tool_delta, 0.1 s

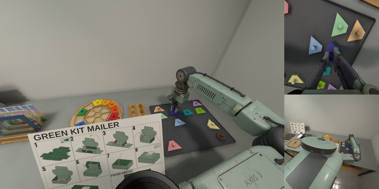R 211 479 432, 0 100 0, -47 0 88, 10. Base. Camera 1349, 0 64 77, 100 0 0

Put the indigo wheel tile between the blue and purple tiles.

R541512479500500508490 B500500500
